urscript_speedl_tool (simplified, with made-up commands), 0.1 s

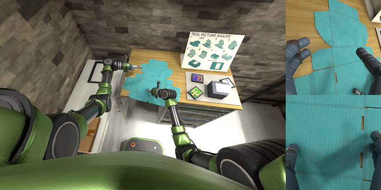R 113 796 452, 9 81 58, 99 -4 -10, 126, tips 0 -76 145, 12 74 147, -12 75 146. L -53 725 633, 66 62 42, 75 -52 -41, 85, tips 0 52 145, 12 -50 147, -12 -50 147. Base. Camera 815, 0 89 46, 100 0 0

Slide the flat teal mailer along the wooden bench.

right: speedl(in_tool([-0.003, -0.002, -0.003, 0.00, 0.00, 0.00]), a=5)
right: rq_move(17)
right: set_thumb([0.000, 0.000, 0.000])
right: set_index([0.000, 0.000, 0.000])
right: set_middle([0.000, 0.000, 0.000])
left: speedl(in_tool([0.013, -0.013, 0.021, -0.10, 0.05, 0.02]), a=5)
left: rq_move(83)
left: set_thumb([0.000, 0.000, 0.000])
left: set_index([0.000, 0.000, 0.000])
left: set_middle([0.000, 0.000, 0.000])
set_base([0.000, 0.000, 0.00])
